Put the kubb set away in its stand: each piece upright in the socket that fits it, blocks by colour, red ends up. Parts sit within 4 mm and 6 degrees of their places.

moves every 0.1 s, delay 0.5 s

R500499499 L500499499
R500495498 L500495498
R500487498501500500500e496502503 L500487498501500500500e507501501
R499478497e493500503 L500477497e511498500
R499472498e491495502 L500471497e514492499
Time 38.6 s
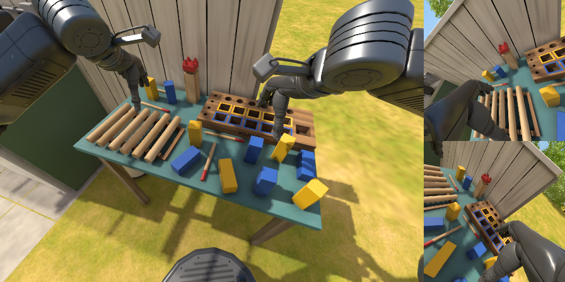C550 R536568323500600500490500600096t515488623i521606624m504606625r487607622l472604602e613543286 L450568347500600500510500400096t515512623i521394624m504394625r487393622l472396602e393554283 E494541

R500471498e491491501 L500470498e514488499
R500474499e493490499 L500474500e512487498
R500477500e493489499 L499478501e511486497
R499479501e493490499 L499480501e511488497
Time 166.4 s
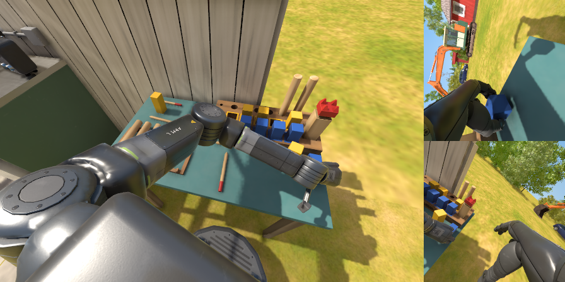C553 R620569272504598517527482595096t515488623i523606624m506606625r490540567l479539560e621552168 L592640312516582554404501528039t515481624i524426625m507426625r490460562l479460556e491581325 E531550

L492456506486488492500t502478495r500499498l500499498e488491508
L486462510486489492500
L482468514487489492500
L476475519487489492500m499511497r500499499l500499499
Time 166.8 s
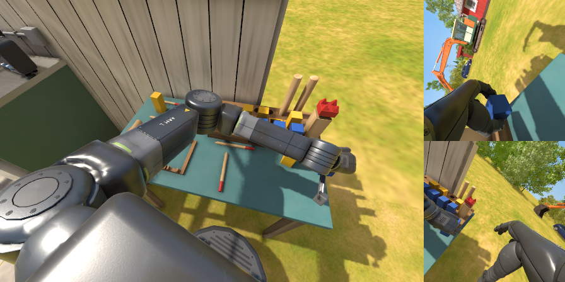C553 R620569272504598517527482595096t515488623i523606624m506606625r490540567l479539560e621552168 L592621312517588543402512515039t515481624i524427625m507426625r490460559l479460554e489574329 E531550

L471480522486488492500
L465487526486489493500
L461491528486489493500r500499499e453507509
L460493530487489492500e451506506
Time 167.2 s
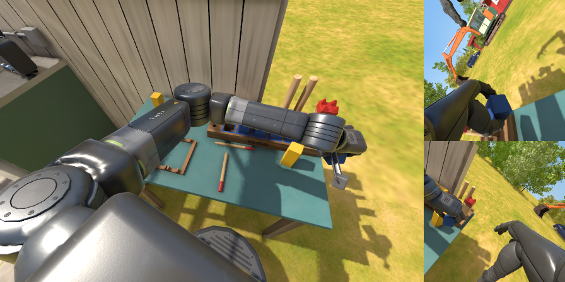C553 R620569272504598517527482595096t515488623i523606624m506606625r490540567l479539560e621552168 L587605315522593528403524495039t515481624i524427625m507426625r490459557l478459552e481572334 E531550

L459494529487489492500e450506502
L459494530487488492500e450505499
L459494530486489493500
L459494530486489493500
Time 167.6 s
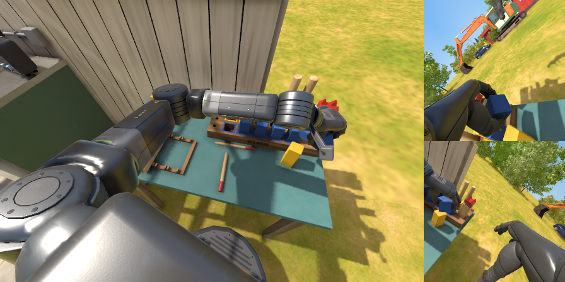C553 R620569272504598517527482595096t515488623i523606624m506606625r490540567l479539560e621552168 L575599325528595513409531474039t515481624i524427625m506427625r490458556l478459551e464575338 E531550

L458494531486489492500
L458495530486488492500
L458495530486488492500
L459495529487489493500e459491487
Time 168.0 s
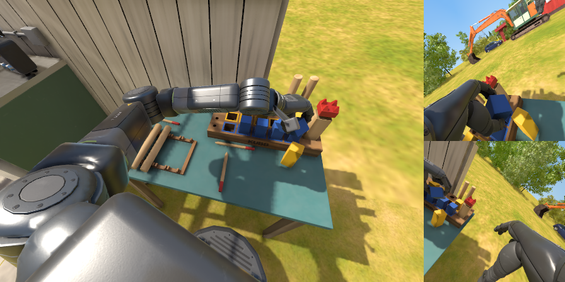C553 R620569272504598517527482595096t515488623i523606624m506606625r490540567l479539560e621552168 L559597337538593501418534454039t515481624i524427625m506427625r490457556l478459551e444577338 E531550

L459495530487489493500e460488486
L459495530487489492500e464488485
L460497529486489492500e467489484
L462500527486488492500
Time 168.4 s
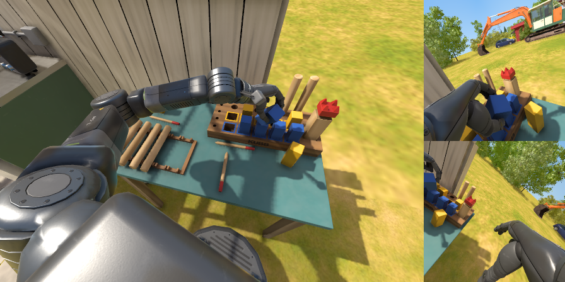C553 R621569272504598517527482595096t515488623i523606624m506606625r490540567l479539560e621552167 L543595349549587490431531435039t515481624i524427625m506427625r490457556l478459551e425577333 E531550

L466504525486488492500
L472514520487489493500
L478521516487489493500
L486532509486489493500
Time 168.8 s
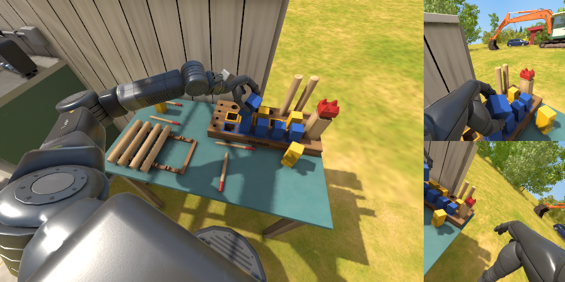C553 R621569272504598517527482595096t515488623i523606624m506606625r490540567l479539560e621552167 L527594361560578482446524420039t515481624i524427625m506427625r490457556l478459551e409572327 E531550

L494540504487489493500
L498540501491492495500
L500533499494495496500
L500519500
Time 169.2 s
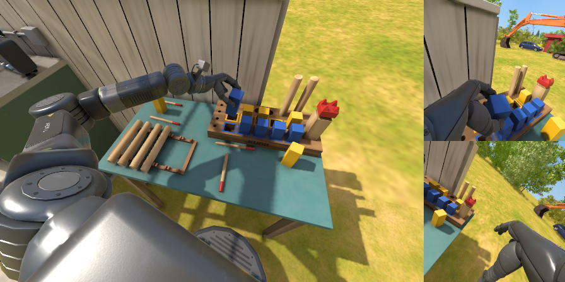C553 R621569272505598517527482595096t515488623i523606624m506606625r490540567l479539560e622552167 L515598370571567479462512408039t515481624i524427625m506427625r490457556l478459551e402571322 E531550

hold
hold
hold
hold
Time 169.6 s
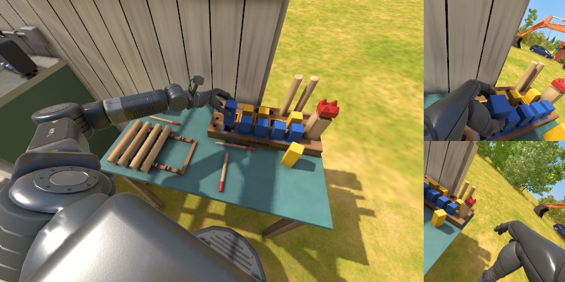C553 R621569272505598517527482595096t515488623i523606624m506606625r490540567l479539560e622552167 L514613371579558479473501404039t515481624i524427625m506427625r490457556l478459551e401577320 E531550

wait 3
L501503500
L501506500499499500500
L501507500
L500506500
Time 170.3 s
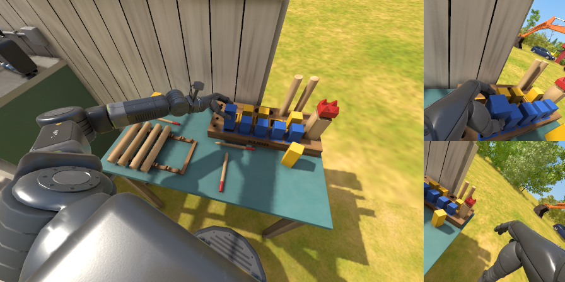C553 R621569272505598517527482595096t515488623i523606624m506606625r490540567l479539560e622552167 L514615371579558479474500403039t515481624i524427625m506427625r490457556l478459551e402578320 E531550

L499507499
L499507499
L500508500
L500510500
L500513500
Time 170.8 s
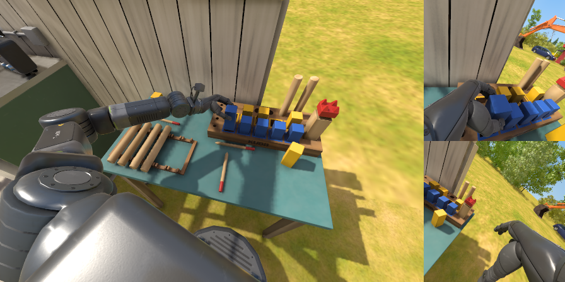C553 R621569272505598517527482595096t515488623i523606624m506606625r490540567l479539560e622552167 L514618371579557479475499403039t515481624i524427625m506427625r490457556l478459551e402579319 E531550

L500515500
L500515500
L499513500
L499508500
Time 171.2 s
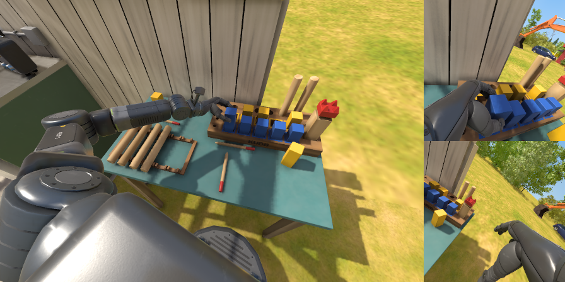C553 R621569272505598517527482595096t515488623i523606624m506606625r490540567l479539560e622552167 L514621371579557479475499403039t515481624i524427625m506427625r490457556l478459551e403581319 E531550

hold
hold
L500500500
hold
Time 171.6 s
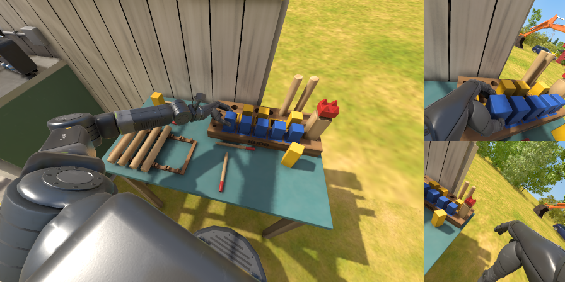C553 R621569272505598517527482595096t515488623i523606624m506606625r490540567l479539560e622552167 L514628371579557479475499403039t515481624i524427625m506427625r490457556l478459551e404583319 E531550

hold
Lt501489498i499506499m500506498
L499497500t501500500i500501500m500501500
L497487501t500501500i500499500m500499500e496490502
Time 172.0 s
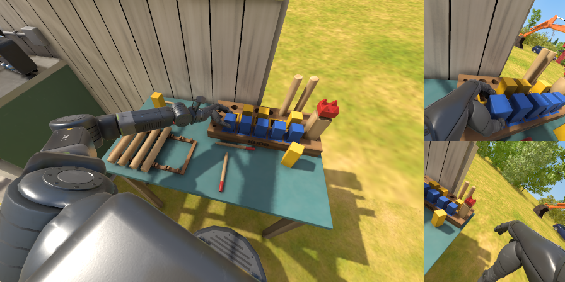C553 R621569272505598517527482595096t515488623i523606624m506606625r490540567l479539560e622552168 L514629371579557479475499403039t515481624i524427625m506427625r490457556l478459551e404583319 E531550

L493477502500500501500t500501500i500498500m500498500e491482502
L481474505502500505500t500501500i500497500m500498500
L468481508503501510500t500502500i500497500m500497500
L458493512505502514500t500505500i500494500m500494500r500500503l500501501
L453503514505502517500t500504500r500501504l501502505
L452509514505502518500t500502500r500502507l500501504
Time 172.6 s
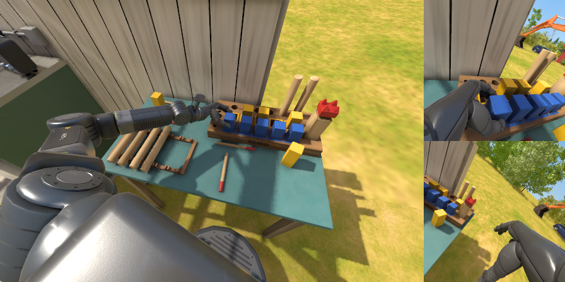C553 R621569272505598517527482595096t515488623i523606624m506606625r490540567l479539560e622552167 L513624371579558479475499403043t515484624i524425626m506425626r490457556l478459551e403580319 E531550

L452509514505502518500
L452509514506502518500r500499503l500500502
L452509514506502518500r500500502
L453510513506502518500r500500502
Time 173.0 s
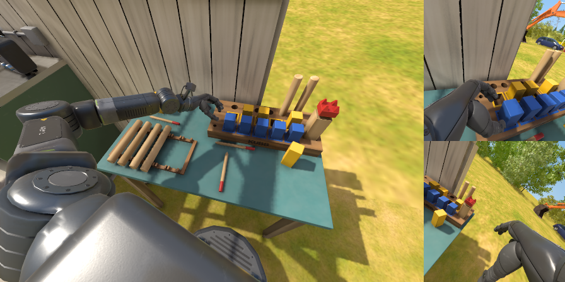C553 R621569272505598517527482595096t515488623i523606624m506606625r490540567l479539560e622552168 L497621376567572482473500404053t515487625i524420626m506419626r490458558l478460553e396569317 E531550

L453510513506502518500r500501502l501500502
L452510514506502519500
L453510514505501519500
L453511514505501518500r500500501l500500501
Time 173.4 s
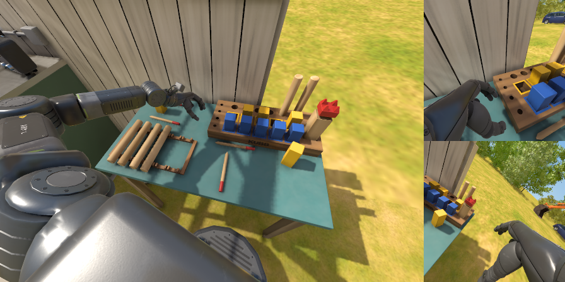C553 R621569272505598517527482595096t515488623i523606624m506606625r490540567l479539560e622552167 L476626382546588487470501404054t515488624i524419626m507418626r490459564l478460556e391563314 E531550

L456511513505502517500
L466514510505502514500
L476515507503501510500l500501501
L489511503
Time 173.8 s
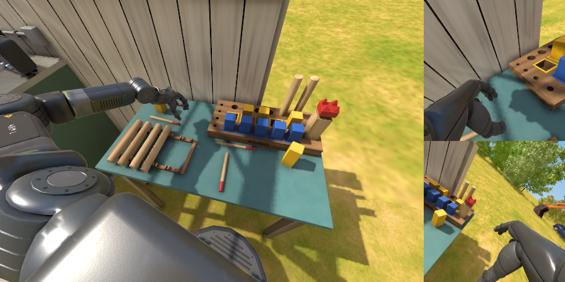C553 R621569272505598517527482595096t515488623i523606624m506606625r490540567l479539560e622552167 L456631388521598494468501405054t515488624i524419626m507418626r490459565l479460558e388560311 E531550

hold
hold
hold
hold
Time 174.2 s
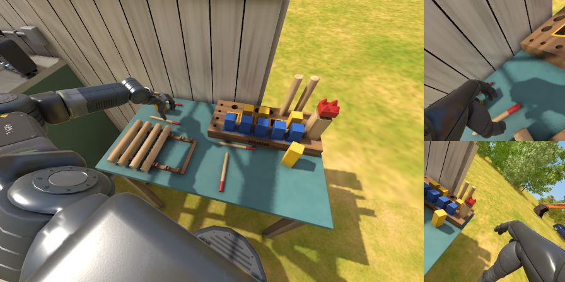C553 R621569272505598517527482595096t515488623i523606624m506606625r490540567l479539560e622552167 L440636392501600499465500406054t515488624i524419626m506418626r490459566l478461559e388560311 E531550

hold
L501500500
hold
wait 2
L500503500t500494500i500506500m500506500
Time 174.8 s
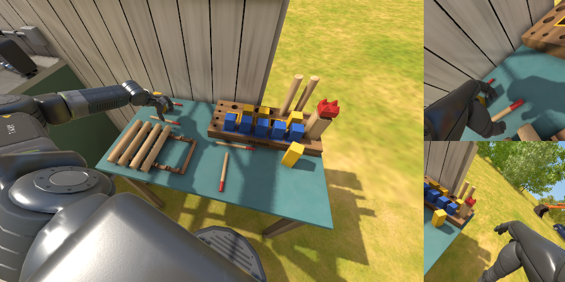C553 R621569272505598517527482595096t515488623i523606624m506606625r490540567l479539560e622552167 L439638393500600499465500406054t515488624i524419626m506418626r490459566l478461560e388561311 E531550

L500507500501500501500t500489500i500511500m500512500
L500510500t500488500i500512500m500513500
L501510500t500497500i500501500m500501500
L501512501t500494499i499504499m500503499r500500499l501500499
L500515501t500499500i500504500m500503500r500501500l501500500
L500514500t500496500i500505500m500505500
L500512499t500496499m500502499
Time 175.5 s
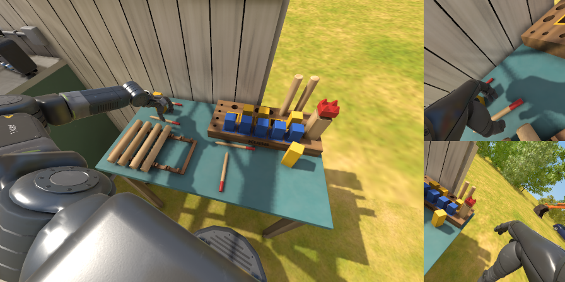C553 R621569272505598517527482595096t515488623i523606624m506606625r490540567l479539560e622552167 L439640393500600500465500406039t515481625i524426626m506426626r490459566l478461560e389562311 E531550

L501508500t501486497i499506499m500506498r500500497l500499498
L500505500t500499500i500502500m500502500r500499500l500499500
L500502500t500496499i500504499m500504499r500499498l500500499
Lt499506502i500497501m500497501r500500501l500500501
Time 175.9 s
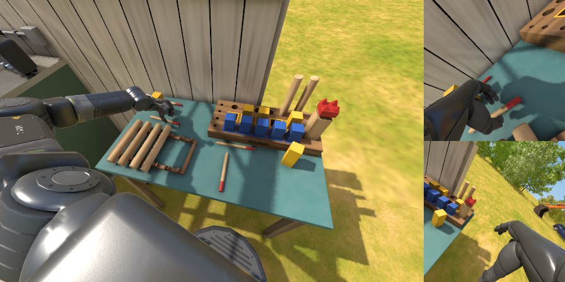C553 R621569272505598517527482595096t515488623i523606624m506606625r490540567l479539560e622552167 L439645393499600500466500406028t515475624i524432625m506431626r490460566l479461559e390564312 E531550

Li500496501
Ll500500501
Lt500504500i500496500
Lt500496500i500505500m500505500
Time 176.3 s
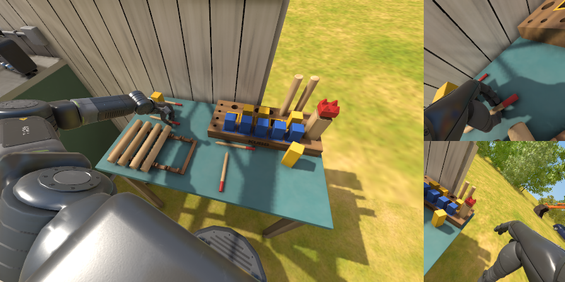C553 R621569272505598517527482595096t515488623i523606624m506606625r490540567l479539560e622552167 L439648393500600500465500406017t516468623i523436625m506436625r490460565l479460559e390565312 E531550

hold
Lt500496500m500505500
Lt500496500i500507499m500505500
Lt500497500i500507499m500505500
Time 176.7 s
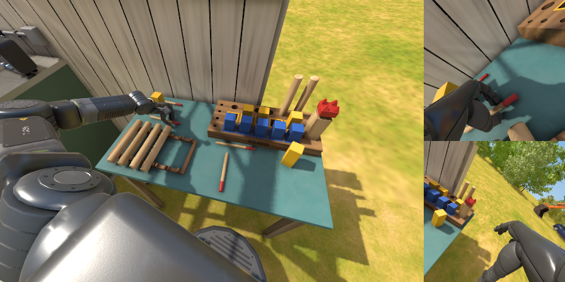C553 R621569272505598517527482595096t515488623i523606624m506606625r490540567l479539560e622552168 L439648393500600500466500406022t515471624i523434625m507433625r490460566l479461559e390565313 E531550

Lt500497500i500506500m500505500
Lt500499500i500501500m500501500
Lt500495498i499502498m500502498r500500499l500500499
Lt501490497i499503498m499504498r500500497l500500497
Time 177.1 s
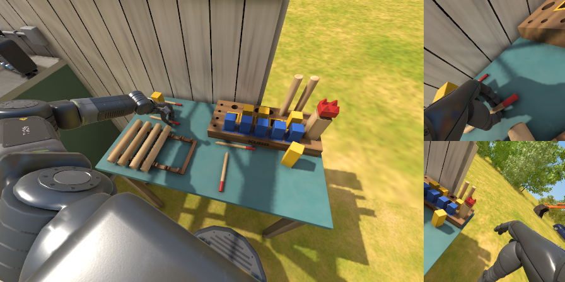C553 R621569272505598517527482595096t515488623i523606624m506606625r490540567l479539560e622552168 L439648393500600501466501406013t515467624i524439626m507439625r490460566l479461560e390565313 E531550

Lt501489496i499505498m499505497l501500497
Lr500500497
Lm500505498r500500497l501499498
L501494500l500500498
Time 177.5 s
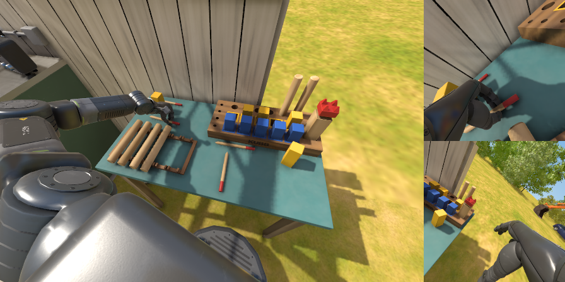C553 R621569272505598517527482595096t515488623i523606624m506606625r490540567l479539560e622552168 L439648393500600501466500406010t515466624i524442626m507441626r490460566l479461559e390565313 E531550

L501481500r500500497l500500498
L506470499498500496500r500500497l500500498
L514467496495502490500
L522470494492503486500r499499498l500499498
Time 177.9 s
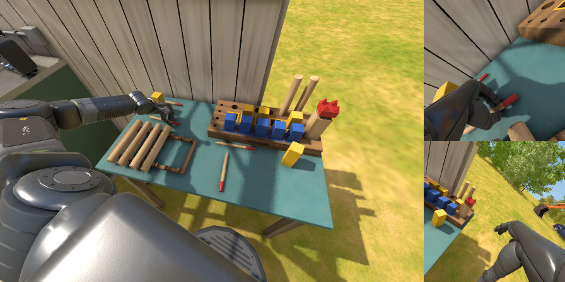C553 R621569272505598517527482595096t515488623i523606624m506606625r490540567l479539560e622552168 L439648393500600500466500406008t515466624i524442625m506442625r491460562l479460556e390565313 E531550

L525474494491503483500
L526477493491503483500
L526478493491503482500r500499499l500499499
L527477493490503482500
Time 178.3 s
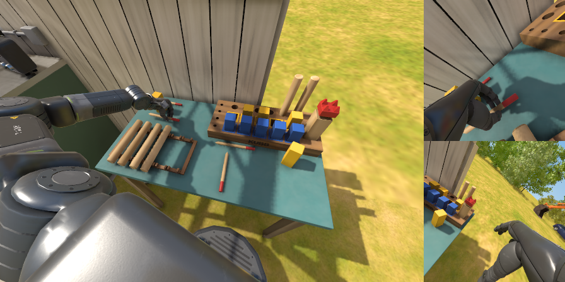C553 R621569272505598517527482595096t515488623i523606624m506606625r490540567l479539560e622552167 L442639392506600497465499406008t515465624i524442625m506442625r491460559l479460553e389562311 E531550

L526478493490503482500
L527478492490503483500r500499499e505501506
L526479492490503483500
L527478493491503482500
